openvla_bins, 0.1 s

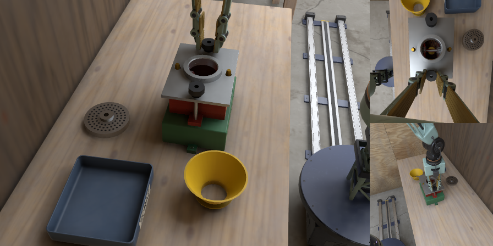R 61 -210 967, -1 70 72, -94 -24 23, 34. Camera 1555, 1 -70 -72

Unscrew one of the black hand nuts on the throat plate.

128 128 128 128 106 105 35
